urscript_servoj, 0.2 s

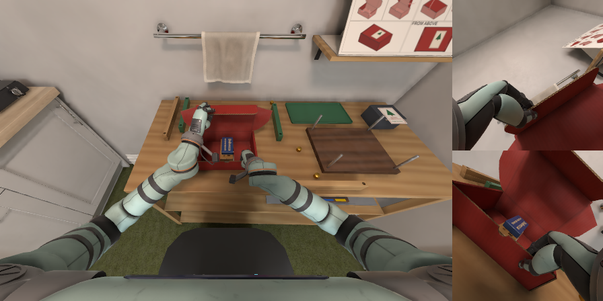R joints 24 26 -46 122 26 -101 91, 417 -66 55, 17 11 -98, 98 2 17, 0, tips 13 35 104, 18 44 105, 3 44 105. L joints 23 24 -38 119 -40 -45 91, 511 49 244, 87 -34 -36, -39 0 -92, 0, tips 13 -32 103, 18 -41 105, 3 -43 104. Torso joints 286. Base. Head 0 50. Camera 108 0 584, 58 0 -82, 0 -100 0
servoj([0.4154, 0.4481, -0.8108, 2.1328, 0.4572, -1.7559, 1.5917]) # right
rq_move(255) # right
set_thumb([0.013, 0.035, 0.104]) # right
set_index([0.018, 0.044, 0.105]) # right
set_middle([0.003, 0.044, 0.105]) # right
servoj([0.4048, 0.4202, -0.6646, 2.0708, -0.7004, -0.7861, 1.5815]) # left
rq_move(255) # left
set_thumb([0.013, -0.032, 0.103]) # left
set_index([0.018, -0.041, 0.105]) # left
set_middle([0.003, -0.043, 0.104]) # left
set_torso([0.286])
set_base([0.000, 0.000, 0.0000])
set_head([0.0017, 0.8742])

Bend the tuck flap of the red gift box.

servoj([0.4166, 0.4473, -0.8093, 2.1314, 0.4596, -1.7572, 1.5914]) # right
set_thumb([0.018, 0.068, 0.084]) # right
set_index([0.016, 0.020, 0.091]) # right
set_middle([0.004, 0.030, 0.097]) # right
servoj([0.3757, 0.4079, -0.6719, 2.0197, -0.8489, -0.7300, 1.6735]) # left
set_thumb([0.018, -0.063, 0.084]) # left
set_index([0.015, -0.018, 0.091]) # left
set_middle([0.004, -0.032, 0.098]) # left
set_base([0.000, 0.000, -0.0001])
